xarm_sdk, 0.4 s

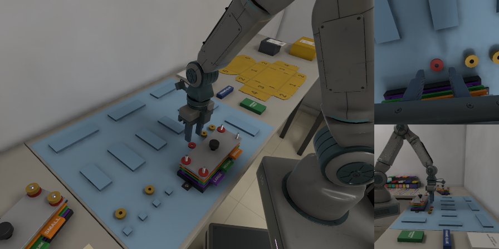R 389 -190 52, 0 0 -100, -65 -76 0, 40. Base. Camera 412 360 543, 0 -77 -63, -99 -7 9
arm.set_servo_cartesian([389.0, -190.2, 51.9, -179.9, 0.2, -40.6])
arm.set_gripper_position(312)
base.move(0.0, 0.0, 0.0)

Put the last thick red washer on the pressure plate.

arm.set_servo_cartesian([388.2, -189.6, 37.8, -179.7, -0.1, -40.6])
